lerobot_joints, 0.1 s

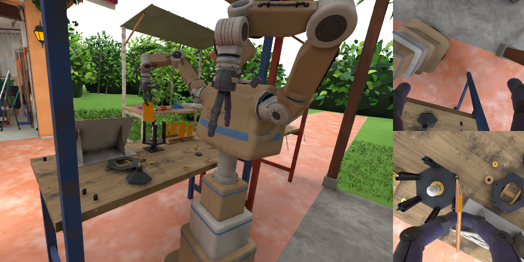R joints -11 139 -22 79 -71 60 38, 239 -607 355, -7 11 -99, 72 69 3, 0, tips 0 -7 145, 0 7 146. L joints 156 34 -122 110 -83 51 9, 315 284 410, 0 0 -100, 82 57 0, 126, tips 0 75 146, 0 -74 147. Torso joints 543. Base. Camera 640 673 515, -52 -82 -24, -85 52 9
{"right_j1.pos": -10.5, "right_j2.pos": 139.2, "right_j3.pos": -21.8, "right_j4.pos": 78.8, "right_j5.pos": -70.6, "right_j6.pos": 59.9, "right_j7.pos": 37.6, "right_grip.pos": 0, "right_thumb_x.pos": 0.0, "right_thumb_y.pos": -7.2, "right_thumb_z.pos": 144.6, "right_index_x.pos": 0.0, "right_index_y.pos": 6.6, "right_index_z.pos": 145.7, "left_j1.pos": 155.8, "left_j2.pos": 34.0, "left_j3.pos": -121.9, "left_j4.pos": 110.5, "left_j5.pos": -83.5, "left_j6.pos": 50.8, "left_j7.pos": 9.0, "left_grip.pos": 100, "left_thumb_x.pos": 0.0, "left_thumb_y.pos": 75.0, "left_thumb_z.pos": 146.2, "left_index_x.pos": 0.0, "left_index_y.pos": -74.0, "left_index_z.pos": 146.6, "t1.pos": 543.5, "forward.pos": 0.0, "left.pos": 0.0, "turn_left.pos": 0.0}

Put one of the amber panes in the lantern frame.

{"right_j1.pos": -10.0, "right_j2.pos": 138.2, "right_j3.pos": -21.1, "right_j4.pos": 79.9, "right_j5.pos": -70.4, "right_j6.pos": 58.4, "right_j7.pos": 38.8, "right_grip.pos": 0, "right_thumb_x.pos": 0.0, "right_thumb_y.pos": 15.6, "right_thumb_z.pos": 130.5, "right_index_x.pos": 0.0, "right_index_y.pos": -27.4, "right_index_z.pos": 122.9, "left_j1.pos": 155.8, "left_j2.pos": 34.0, "left_j3.pos": -121.9, "left_j4.pos": 110.5, "left_j5.pos": -83.5, "left_j6.pos": 50.8, "left_j7.pos": 9.0, "left_grip.pos": 100, "left_thumb_x.pos": 0.0, "left_thumb_y.pos": 75.0, "left_thumb_z.pos": 146.1, "left_index_x.pos": 0.0, "left_index_y.pos": -74.0, "left_index_z.pos": 146.6, "t1.pos": 543.5, "forward.pos": -0.1, "left.pos": -0.1, "turn_left.pos": 0.0}
